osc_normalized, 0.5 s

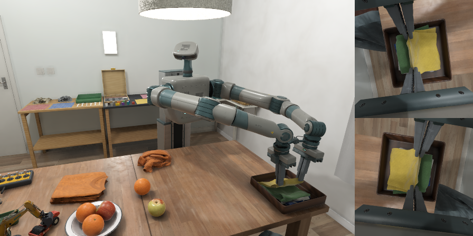R 734 84 93, 4 11 -99, 97 -24 1, 4. L 764 201 93, -2 -12 -99, -97 25 -1, 3. Base. Camera 1236 -798 712, -81 50 -32, 52 85 0

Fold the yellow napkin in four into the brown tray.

[0.094, -0.028, -0.129, -0.009, -0.038, 0.002, 0.92, 0.102, -0.029, -0.131, -0.016, -0.030, -0.002, 0.91, 0.000, 0.000, 0.000]
